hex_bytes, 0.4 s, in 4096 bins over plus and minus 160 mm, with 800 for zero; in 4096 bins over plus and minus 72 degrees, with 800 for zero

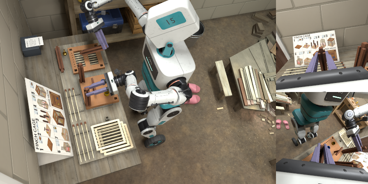R -51 1239 980, 45 71 -54, -42 -36 -83, 15. L -131 1250 662, -92 23 -30, -31 0 95, 30. Base. Camera 2328, 11 87 47, 99 -12 0

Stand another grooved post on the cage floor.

800800800800800800FFF79A801814800800800FFF800800800
